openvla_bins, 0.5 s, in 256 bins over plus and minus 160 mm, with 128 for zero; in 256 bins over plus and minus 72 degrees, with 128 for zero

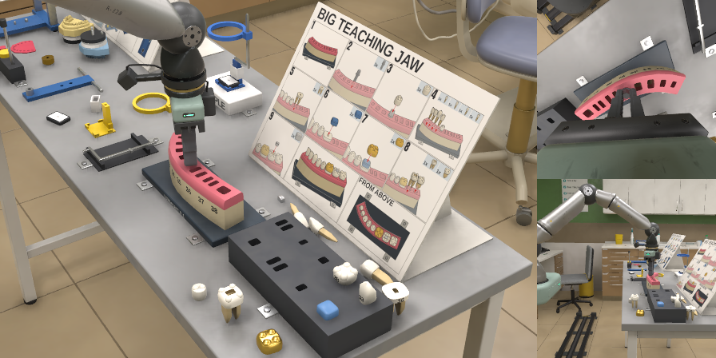R -129 -40 1345, 1 83 56, -17 -55 81, 11. Camera 809, 0 -83 -56

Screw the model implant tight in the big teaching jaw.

128 127 128 128 208 183 1
